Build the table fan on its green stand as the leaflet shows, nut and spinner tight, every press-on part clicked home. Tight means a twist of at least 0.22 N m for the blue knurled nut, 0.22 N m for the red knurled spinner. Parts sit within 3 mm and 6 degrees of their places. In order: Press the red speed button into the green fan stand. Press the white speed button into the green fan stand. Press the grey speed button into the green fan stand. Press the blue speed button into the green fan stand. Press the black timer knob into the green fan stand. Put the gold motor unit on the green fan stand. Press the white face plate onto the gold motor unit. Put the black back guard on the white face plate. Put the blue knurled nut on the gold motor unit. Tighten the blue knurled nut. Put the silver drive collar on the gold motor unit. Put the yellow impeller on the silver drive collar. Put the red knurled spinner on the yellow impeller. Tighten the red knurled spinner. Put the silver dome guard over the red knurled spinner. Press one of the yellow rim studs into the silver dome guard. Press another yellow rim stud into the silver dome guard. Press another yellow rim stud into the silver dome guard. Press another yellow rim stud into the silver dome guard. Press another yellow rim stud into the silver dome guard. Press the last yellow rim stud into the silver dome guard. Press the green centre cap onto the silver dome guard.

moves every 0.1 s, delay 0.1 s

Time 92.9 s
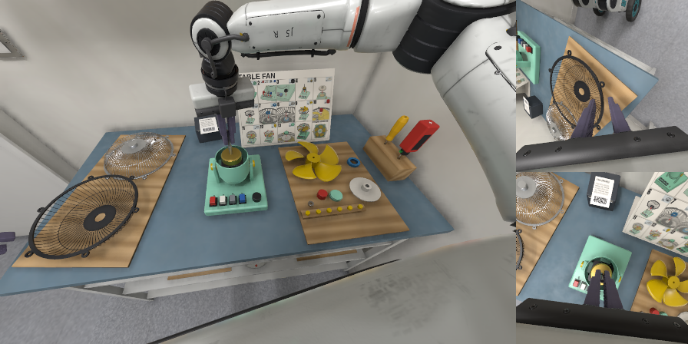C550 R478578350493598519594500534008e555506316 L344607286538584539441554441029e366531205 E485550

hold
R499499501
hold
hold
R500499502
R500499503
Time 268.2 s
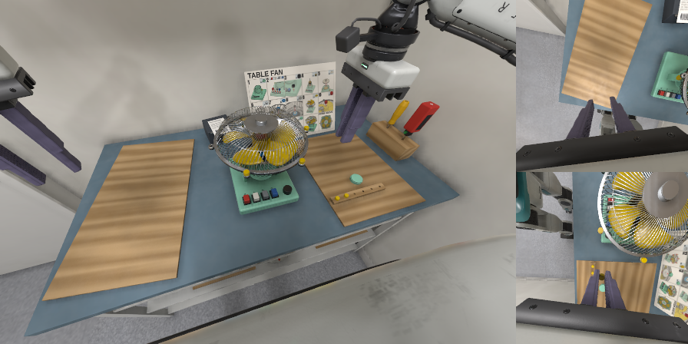C550 R546561336501600500481500598013e606513302 L414554298500600500581500559038e376503235 E485550

R438484505500498501500
R437487505
R437490504501498501500
R437491504501498501500
R436494505501498501500e442488509
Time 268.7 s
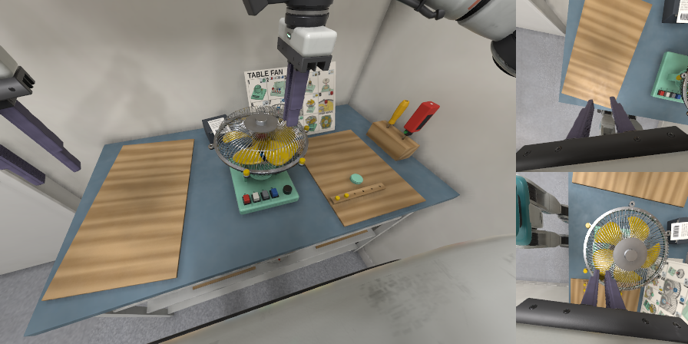C550 R515554338501600499478501598013e582506312 L414554298500600500581500559038e376502235 E485550

R436497505501498501500
R436500505501498501500
R437507505501498501500
R444519505501498501500
R454529504
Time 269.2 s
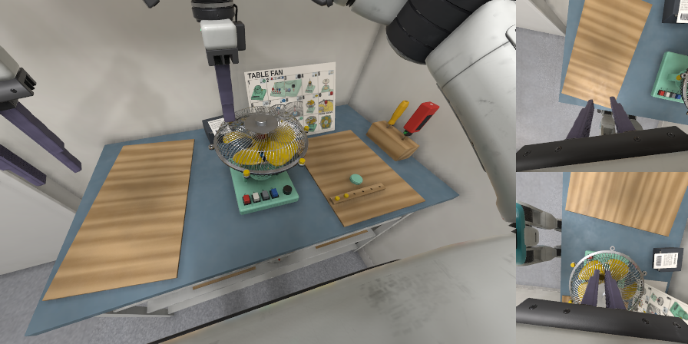C550 R480553340501600499475501597013e547503314 L414554298500600500581500559038e376503235 E485550

R473531504501499501500
R491526503
R499515502
R501506501
hold
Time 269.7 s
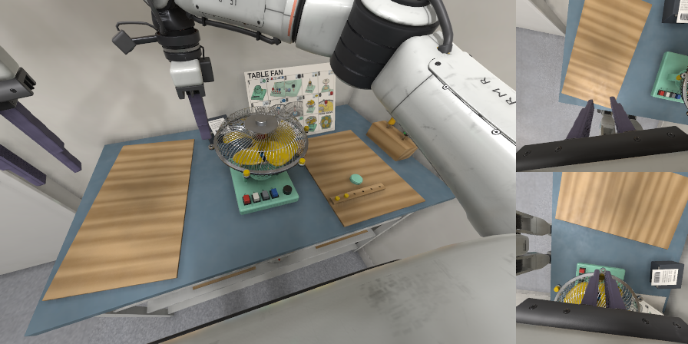C550 R466567341500600500473500596013e535510313 L414554298500600500581500559038e376503235 E485550

hold
hold
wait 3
R501500500
hold
hold
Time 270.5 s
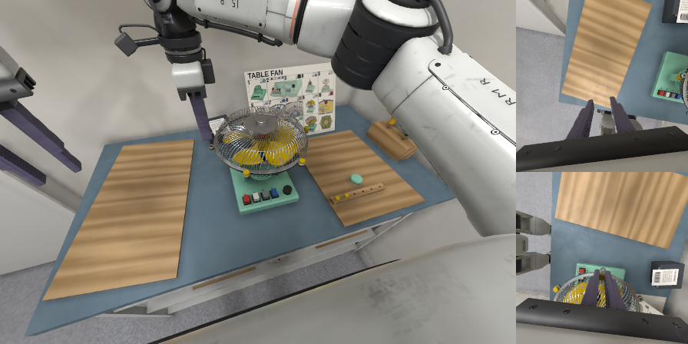C550 R467567341500600500473500596013e536510314 L414554298500600500581500559038e376503235 E485550

hold
R499510501
R498519502
R498516502
R499507501
R500504500501500500500
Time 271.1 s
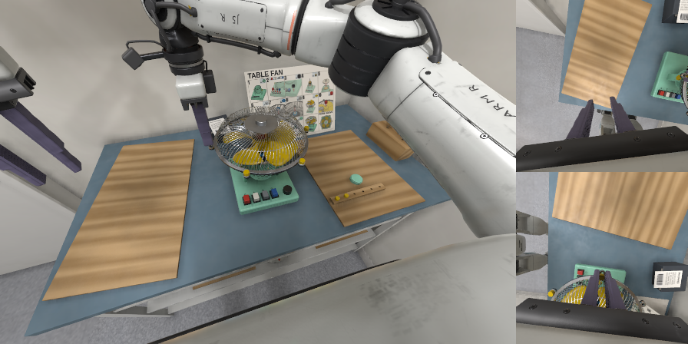C550 R466572342500600499473501596013e536513314 L414554298500600500581500559038e376503235 E485550

R500505500
R500508500
R500510500
R500511500
R500511500
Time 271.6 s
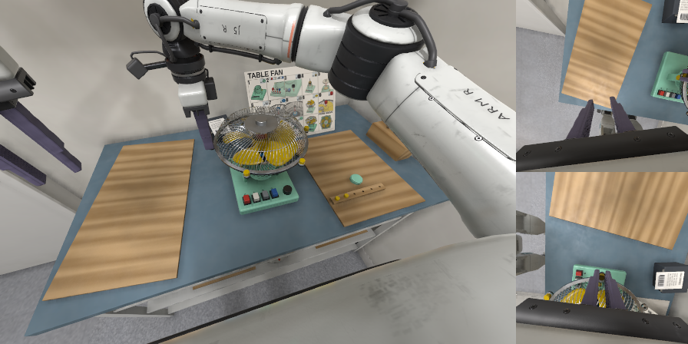C550 R466576342500600500473500596013e536515315 L414554298500600500581500559038e376503235 E485550

R500512500
R500510499
R500506499
R500502499
R500499499
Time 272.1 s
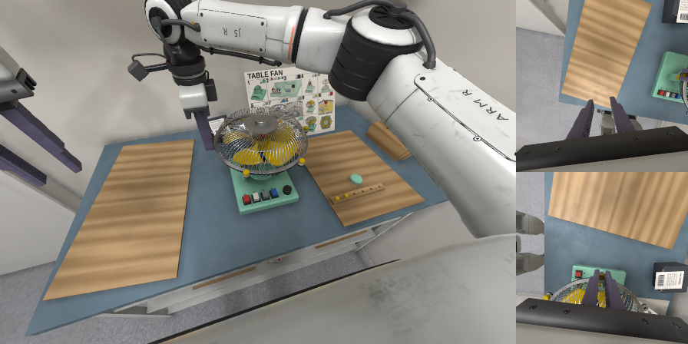C550 R466576342500600501473499596013e536515315 L414554298500600500581500559038e376503235 E485550

R500497499
hold
hold
R500500500
hold
hold
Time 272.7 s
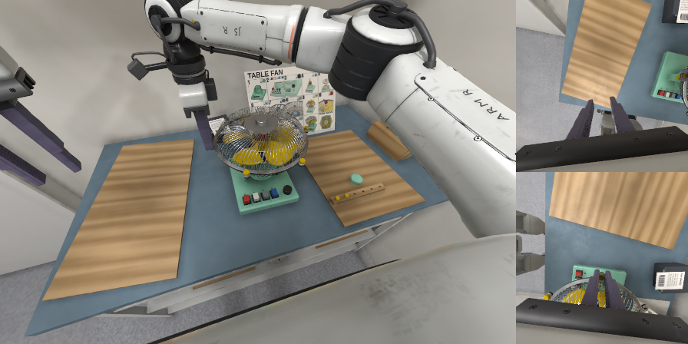C550 R466576342500600500473500596013e536515315 L414554298500600500581500559038e376503235 E485550

hold
R500500499500500500510
hold
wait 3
R500500501
hold
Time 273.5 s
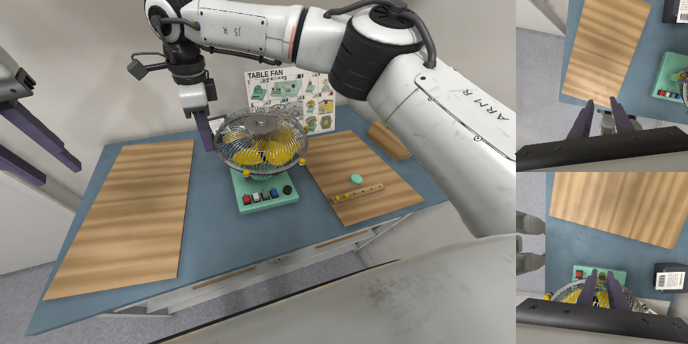C550 R466576342500600500473500596023e536515315 L414554298500600500581500559038e376503235 E485550

hold
R501485499
R503469499500500500503
R513457499500500501500
R527453497499501502500
